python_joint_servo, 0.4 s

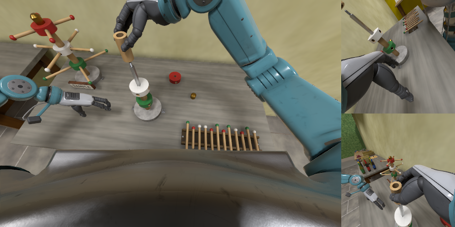R joints 70 10 -49 105 66 -70 65, 422 131 403, -38 66 -65, 87 50 0, 25, tips 15 27 124, 21 66 125, 4 69 125. L joints 43 88 -63 115 112 -43 -63, 346 341 132, 0 0 -100, -35 94 0, 94, tips 15 8 124, 21 -101 125, 4 -102 126. Torso joints 326. Base. Head 0 65. Camera 122 0 599, 42 0 -91, 1 -100 0
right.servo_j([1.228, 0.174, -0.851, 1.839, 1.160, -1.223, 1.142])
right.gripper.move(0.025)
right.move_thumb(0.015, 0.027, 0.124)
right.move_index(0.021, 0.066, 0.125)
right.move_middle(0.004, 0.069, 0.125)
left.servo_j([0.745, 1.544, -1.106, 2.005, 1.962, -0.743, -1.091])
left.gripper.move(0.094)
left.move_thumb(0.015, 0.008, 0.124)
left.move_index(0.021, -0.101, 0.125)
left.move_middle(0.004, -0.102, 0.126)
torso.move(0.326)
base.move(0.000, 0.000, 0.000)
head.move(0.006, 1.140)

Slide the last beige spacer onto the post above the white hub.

right.servo_j([1.191, 0.189, -0.882, 1.861, 1.111, -1.197, 1.116])
right.gripper.move(0.010)
right.move_thumb(0.016, 0.036, 0.122)
right.move_index(0.021, 0.061, 0.124)
right.move_middle(0.005, 0.064, 0.124)
left.move_middle(0.004, -0.101, 0.125)
